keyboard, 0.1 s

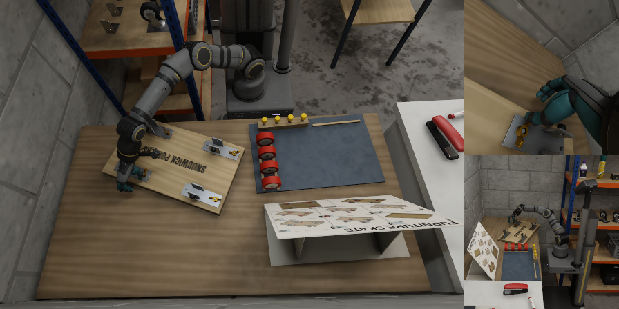R -376 833 312, 0 100 1, -56 1 -83, 35, tips 17 15 105, 20 63 105, 6 63 105. Base. Camera 890, -5 90 44, 100 5 0

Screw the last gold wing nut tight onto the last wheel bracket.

> a1 w5 q1 x5
